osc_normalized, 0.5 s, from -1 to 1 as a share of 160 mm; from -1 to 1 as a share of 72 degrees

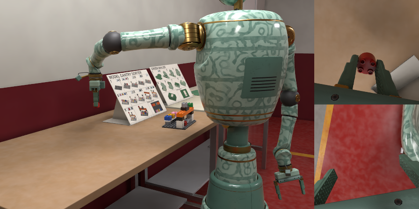R -33 -310 538, -26 -14 -96, 30 93 -21, 110. L 383 586 995, 0 1 -100, 96 -29 0, 30. Base. Camera -1252 835 1301, 93 -33 -19, -33 -94 -1

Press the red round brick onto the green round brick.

[0.000, 0.000, 0.000, 0.000, 0.000, 0.000, -1.00, -0.031, -0.689, 0.174, 0.000, 0.000, -0.081, 0.67, 0.000, 0.000, 0.000]
